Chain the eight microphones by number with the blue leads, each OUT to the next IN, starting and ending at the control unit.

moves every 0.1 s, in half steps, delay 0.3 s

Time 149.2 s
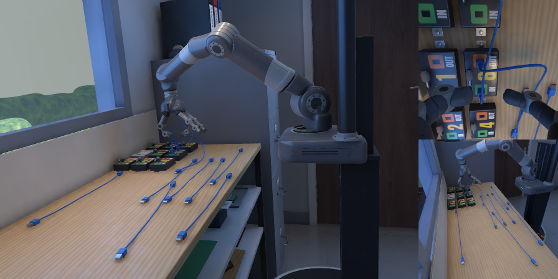C511 R459567633504599490593492463039t500468658i530624657m500530660r470624657e518472568

R510498408488522505500
R510500406488522505500
R510500408490520507500
R510502410490520507500
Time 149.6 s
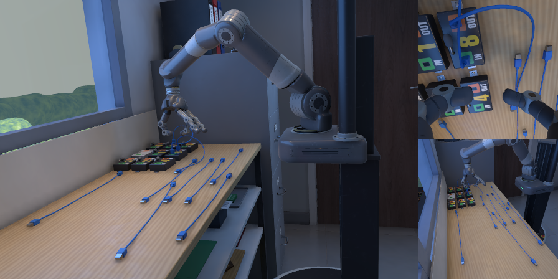C511 R460565614498598482586493449039t500468658i530624657m500530660r470624657e526463558

R510504412490520507500e544476465
R509516418492518507500
R509534426492516505500
R506552438492514505500
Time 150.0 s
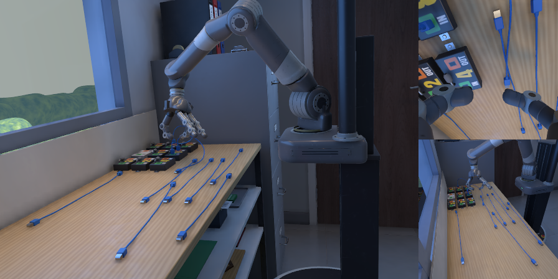C511 R462565593488596476577494436039t500468658i530624657m500530660r470624657e537457550

R505564450494510506500
R504566462498508504500
R504558472498506502500
R501540484498504502500
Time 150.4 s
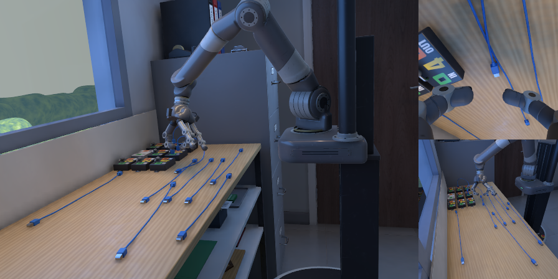C511 R463578578480594473569494428039t500468658i530624657m500530660r470624657e540456545

R500522494
R502510498
hold
hold
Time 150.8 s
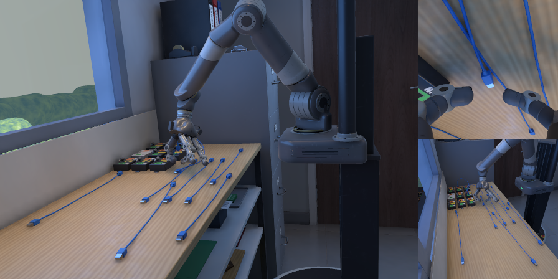C511 R463585575479594473567494426039t500468658i530624657m500530660r470624657e537459543

hold
R500510500t500505500m500495500
R498520500
R498528502m500495500
R500530502t500503500m500495500
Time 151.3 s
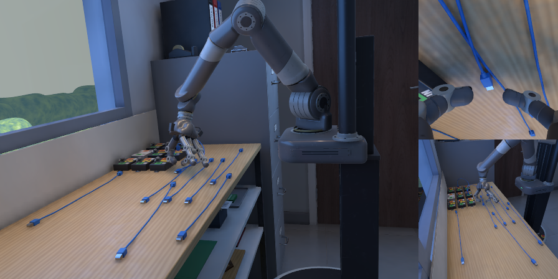C511 R463586575479594473568494426039t500468658i530624657m500530660r470624657e536459543

R500524500t500503500m500495500
R500514500t500503500m500495500
Rt500504500m500495500
Rm500495500
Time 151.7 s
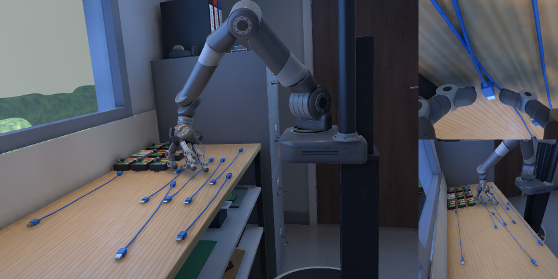C511 R463592575479594473568494427027t500473658i530624657m500523660r470624657e532462543

Rt500504500m500495500
Rt500504500m500495500
Rt500504500m500495500
Rt500499500m500499500
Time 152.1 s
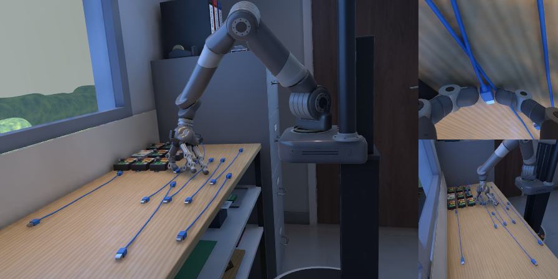C511 R463593575478594473568494426019t500476658i530624657m500518660r470624657e532462543

Rt500508496i500498502m500486492r500497503
Rt500516491i500495505m500473483r500493506
Rt500522487i500492507m500466475r500493506
Rt500522487i500492507r500492506
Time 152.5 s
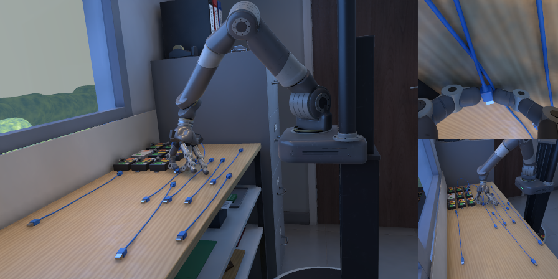C511 R463593575479594473568494427015t500478658i530625657m500516660r470624657e532462543

Ri500492506r500492506
Rt500522487i500491507m500467476r500492506
R500496500r500492505
R498484502502498500500t500522486r500492505
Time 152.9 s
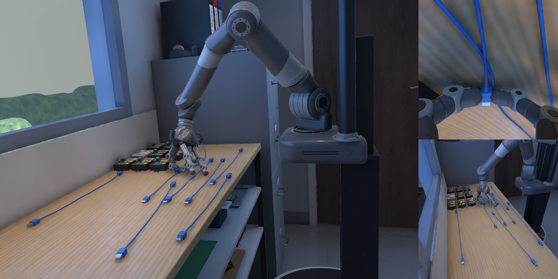C511 R463593575479594473568494427010t500480657i530620661m500513659r470616664e532462544

R494466504506496496500i500492506m500466475r500492505
R490450503513494489500t500521487i500492505m500468477r500492505
R484436507523488479500t500518490i500493505m500472482r500492504e510506461
R477430513532482472500t500519488i500494504m500470479r500496502e497522450
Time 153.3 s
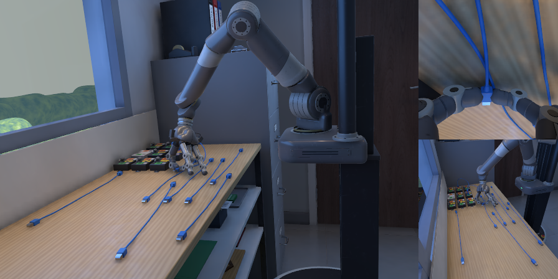C511 R463590575480594473568493427009t500481657i530613666m500513660r470606671e533461543

R473432514540480466500t500521487i500495503m500467476r500497501
R471442518544480465500t500522486i500500499m500466474r500497501
R469460518548478465500i500501499
R469478518550478467500i500498501r500498501
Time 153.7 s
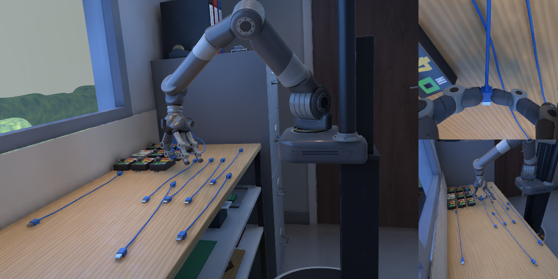C511 R460576578499600490574494434009t500481657i530606672m500513660r470598675e533465534

R469492516550478469500i500494503
R471500516552478469500
R471502518552478471500
R471504518554478475500i500497501
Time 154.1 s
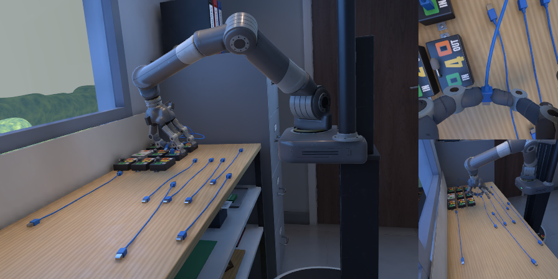C511 R454568583523594527583496445009t500481657i530604673m500513660r470595676e524480524

R471510518556478477500
R473518516553478479500i500497501
R477526515547480483500e491614455
R481530513539484488500e496606464
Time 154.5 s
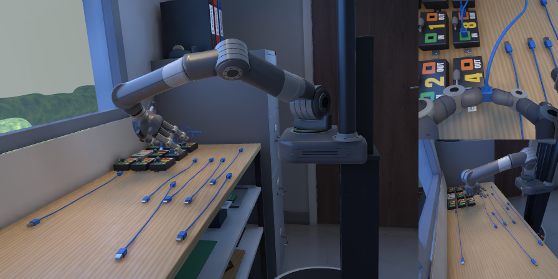C511 R447568588533570564590497458009t500481657i530598675m500513660r470595677e517501514

R488526507526490494500e502580476
R494518506514494497500t500521487i500498501m500468476r500499500e499550488
Rt500518490i500495502m500472481r500496501e501526492
Rt500515492i500492503m500476485r500494502
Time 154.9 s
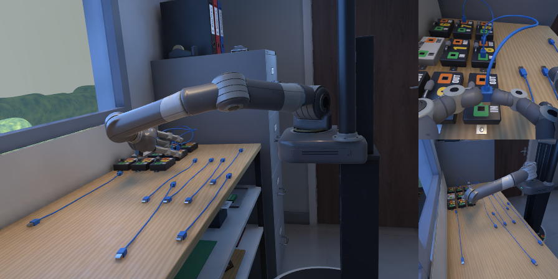C511 R442573591530541586595497469009t500481657i530595676m500513660r470595677e515523507

Rt500511494m500481489r500495502
Ri500499500m500482490r500499500
Ri500503499r500502499
Ri500505498r500504498
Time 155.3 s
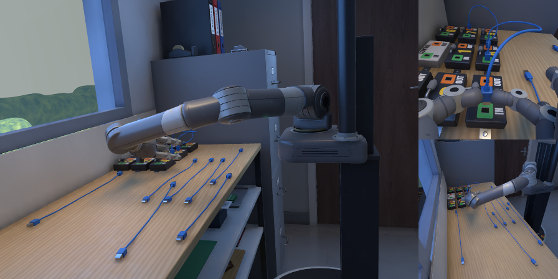C511 R442574591529538588595498470009t500481658i530590678m500513660r470590678e515526506

R500504500
R502514502502502500500
R502524502
R500530502502502500500i500502500r500502500
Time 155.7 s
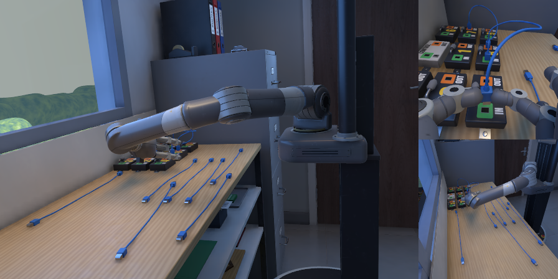C511 R442574591528538588595498470010t500480658i530592677m500513660r470591677e515526506

R500530500
R500526500
R500520500
R502514500m500480488
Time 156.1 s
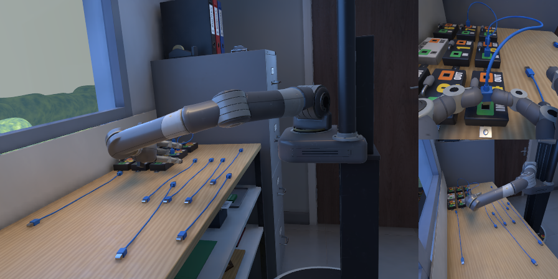C511 R442581592530536588595498469010t500480658i530595676m500513660r470594676e514530507

R502514500500500500500t500514493m500477486
Rt500517491m500474483
Rt500519489m500471480
Rt500521487m500469477
